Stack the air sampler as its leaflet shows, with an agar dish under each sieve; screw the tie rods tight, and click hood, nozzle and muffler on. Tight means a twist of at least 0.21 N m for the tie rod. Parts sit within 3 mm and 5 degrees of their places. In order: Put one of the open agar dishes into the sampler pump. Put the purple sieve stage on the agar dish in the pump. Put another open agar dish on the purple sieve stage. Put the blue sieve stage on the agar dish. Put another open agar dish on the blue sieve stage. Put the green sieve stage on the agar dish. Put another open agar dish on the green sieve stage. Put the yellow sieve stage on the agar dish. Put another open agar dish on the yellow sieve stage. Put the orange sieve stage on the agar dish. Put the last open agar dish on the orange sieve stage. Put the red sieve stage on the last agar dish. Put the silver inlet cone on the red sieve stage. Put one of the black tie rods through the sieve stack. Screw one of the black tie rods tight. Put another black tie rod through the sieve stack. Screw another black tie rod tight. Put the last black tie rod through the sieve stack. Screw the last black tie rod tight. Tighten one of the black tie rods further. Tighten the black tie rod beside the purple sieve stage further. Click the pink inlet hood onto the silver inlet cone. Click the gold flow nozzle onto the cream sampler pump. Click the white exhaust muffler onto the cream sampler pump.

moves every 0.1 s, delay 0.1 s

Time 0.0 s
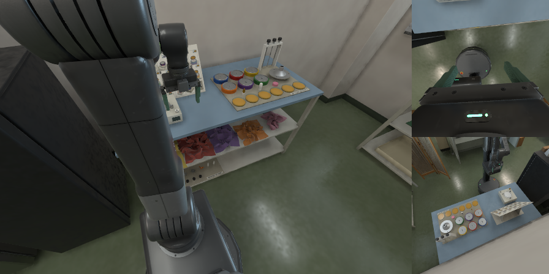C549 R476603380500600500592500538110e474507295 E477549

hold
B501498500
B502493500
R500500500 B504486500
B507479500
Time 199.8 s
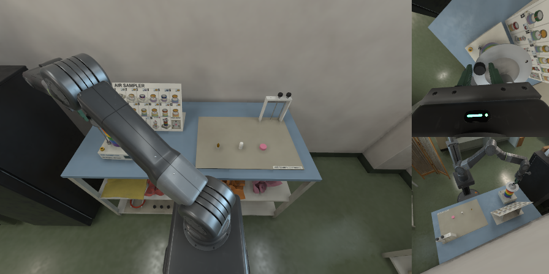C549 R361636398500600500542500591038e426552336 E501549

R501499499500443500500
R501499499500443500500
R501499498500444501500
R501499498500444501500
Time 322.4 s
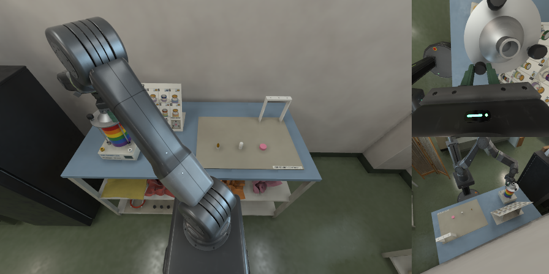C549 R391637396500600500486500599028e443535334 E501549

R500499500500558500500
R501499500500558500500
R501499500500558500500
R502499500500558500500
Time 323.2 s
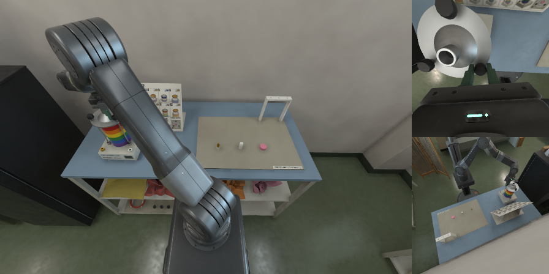C549 R390637396500600500600500503028e443535334 E501549

R502499499500558500500
R502499499500558500500
R501499499500558500500
R501499499500558500500
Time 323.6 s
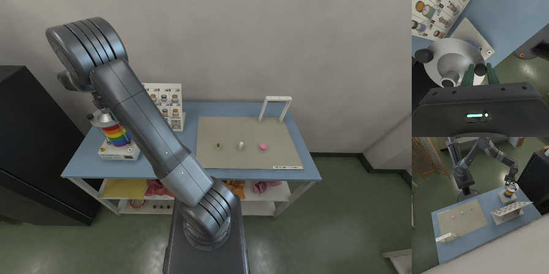C549 R391637397500600500568500427028e443535334 E501549

R500499499500557500500
R500499499500558500500
R500499500501558500500
R501500500501554500500
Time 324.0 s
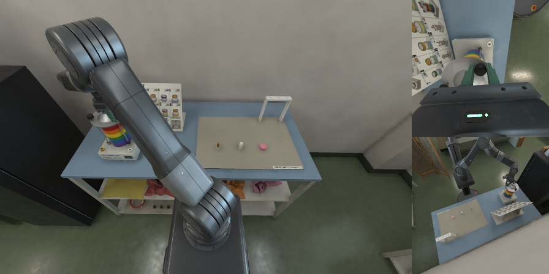C549 R390637396500600500490500400028e443535334 E501549

R501500500500535500500
hold
hold
hold
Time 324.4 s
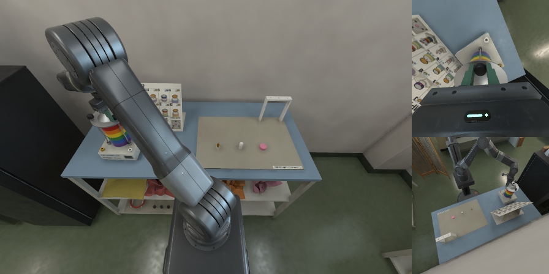C549 R390637396500600500452500412027e443535334 E501549

R501499500500501500514
R501499500500501500512
hold
hold
hold
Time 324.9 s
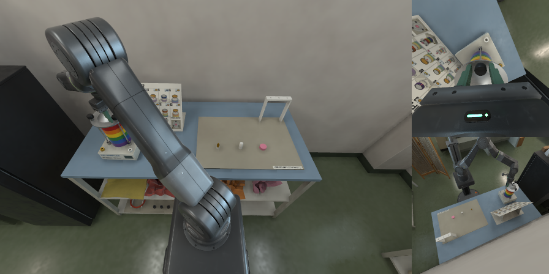C549 R390637396500600500451500413041e443535334 E501549

hold
hold
hold
hold
hold
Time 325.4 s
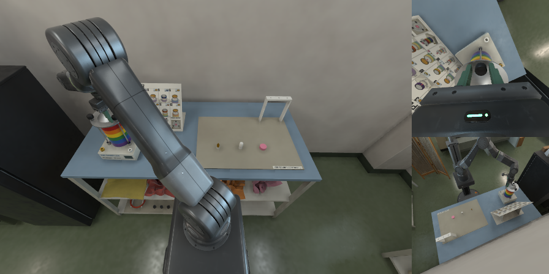C549 R390637396500600500451500413039e443535334 E501549

R501499499500498500500
R501499499500492500500
R501499499500473500500
R501499499501454500500
R501499499500445500500
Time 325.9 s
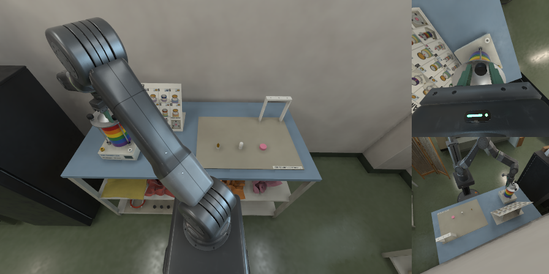C549 R390637396500600500468500405039e443535334 E501549

R501499499500444500500
R501499500500443501500
R501499499500443501500
R501499499500443500500
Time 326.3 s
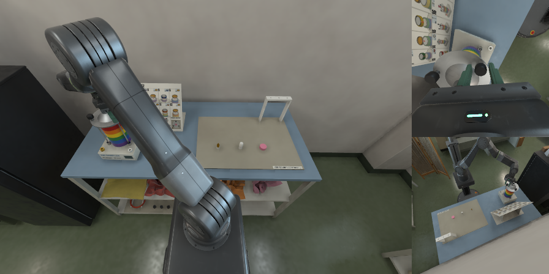C549 R390637396500600500548500412039e443535334 E501549

R501499499500443500500
R501499499500443500500
R501499499500443500500
R501499499500443500500
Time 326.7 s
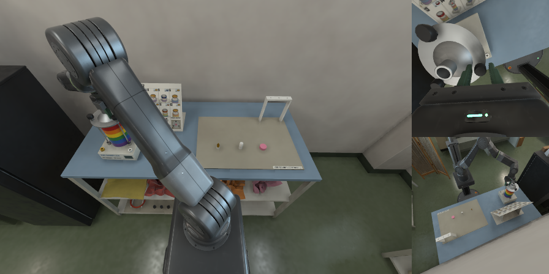C549 R390637397500600500597500478039e443535334 E501549

R501499499500443500500
R501499499500443500500
R501499499500443500500
R501499499500443500500
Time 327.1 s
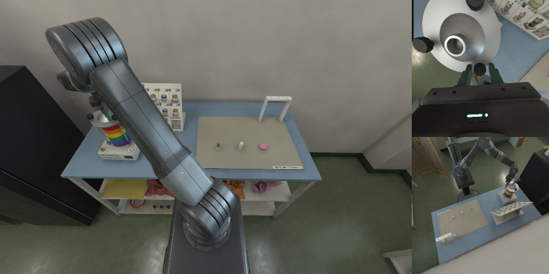C549 R390637396500600500581500558039e443535334 E501549

R501499499500443500500
R501499499500443500500
R501499499500447500500
R501499499500467500500
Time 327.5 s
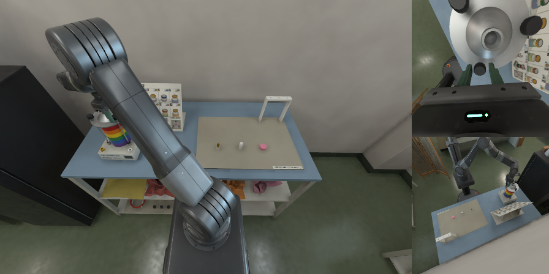C549 R390637396500600500510500600039e443535334 E501549

R501499499501488501500
hold
R502499499500500500500
hold
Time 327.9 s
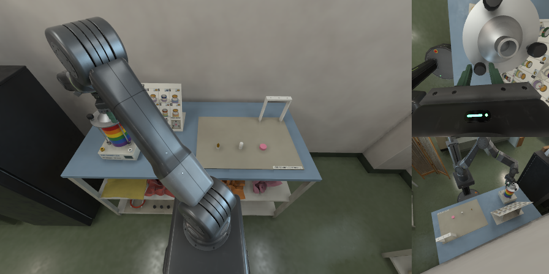C549 R390637396500600500480500598039e443535333 E501549

hold
R501499499500502500462
R501499499500508500500
R501499499500526500500
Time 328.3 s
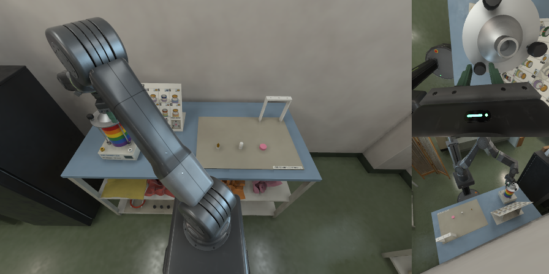C549 R390637397500600500481500598039e443535334 E501549

R501499499500545500500
R501499499500555500500
R501499500501557500500
R501499500500558500500
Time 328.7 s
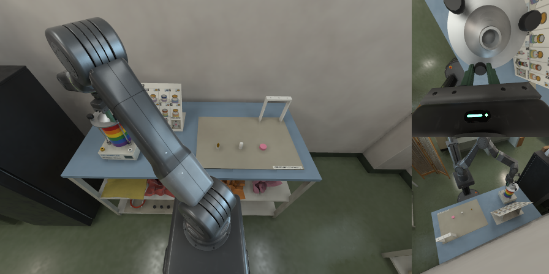C549 R390637396500600500537500593028e443535334 E501549

R501499500500558500500
R501499500500558500500
R502499500500558500500
R502499500500558500500
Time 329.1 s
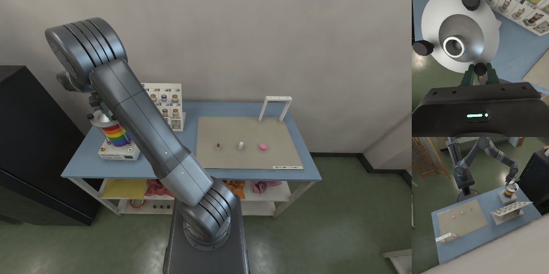C549 R390637396500600500594500535028e443535334 E501549

R502499500501558500500
R502499499501558500500
R502499499500559500500
R501499499500558500500
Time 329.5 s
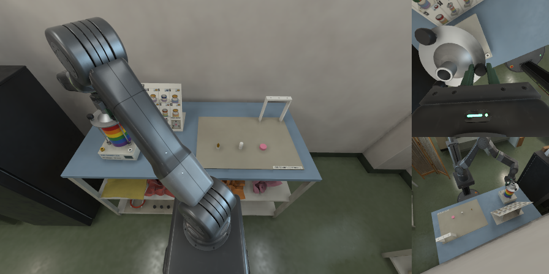C549 R390637396500600500588500453027e443535333 E501549

R501499499500558500500
R500499499500558500500
R500499499500559500500
R501499500501558500500
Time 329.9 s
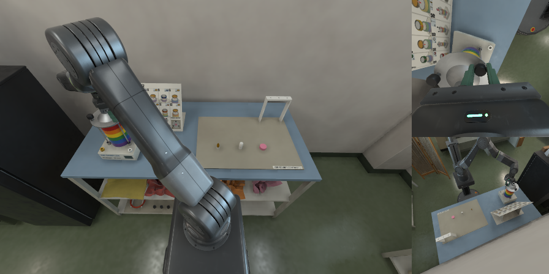C549 R390637396500600500523500403027e443535334 E501549

R501500500501554500500
R501500500500534501500
R501499500500514501500
hold
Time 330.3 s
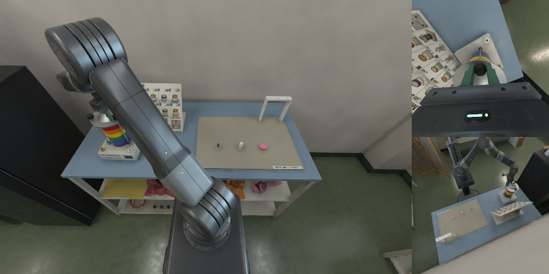C549 R390637396500600500454500411027e443535334 E501549

hold
R501499500500500500514
R501499500500500500511
hold
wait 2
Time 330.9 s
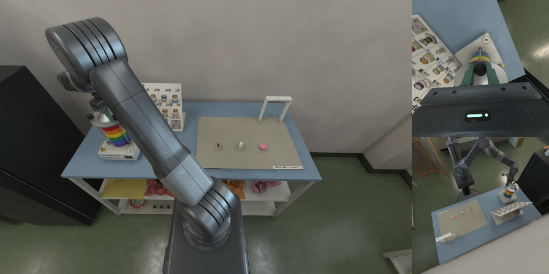C549 R390637396500600500452500412027e443535334 E501549

hold
hold
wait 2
R501499499500498500500
R501499499500493500500
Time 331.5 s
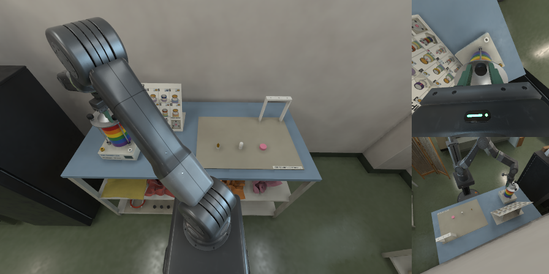C549 R390637396500600500452500412038e443535334 E501549

R501499499501474500500
R501499499501454500500
R501499499500445500500
R501499499500443500500
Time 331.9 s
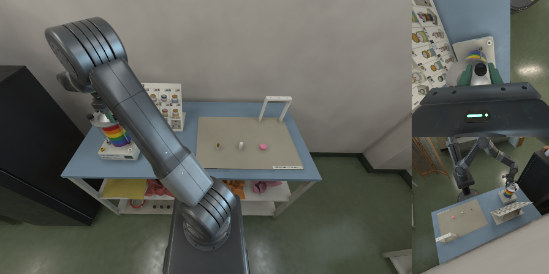C549 R390637396500600500497500400038e443535333 E501549

R501499499500443500500
R501499499500443500500
R501499500500443500500
R501499499500443500500
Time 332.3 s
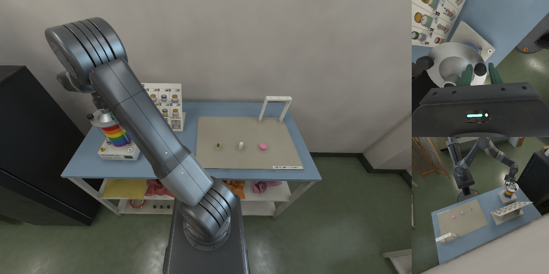C549 R390637396500600500573500432038e443535333 E501549

R501499499500444500500
R501499499500444500500
R501499499500443500500
R501499499500443500500
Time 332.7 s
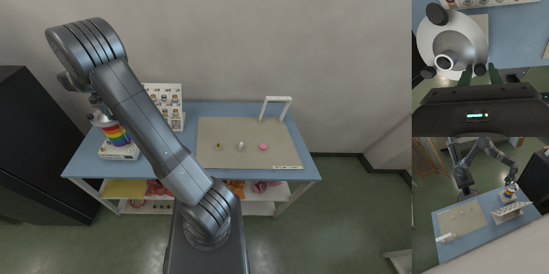C549 R390637396500600500600500509038e443535333 E501549

R501499499500443500500
R501499499500443500500
R501499499500443500500
R501499499500443500500
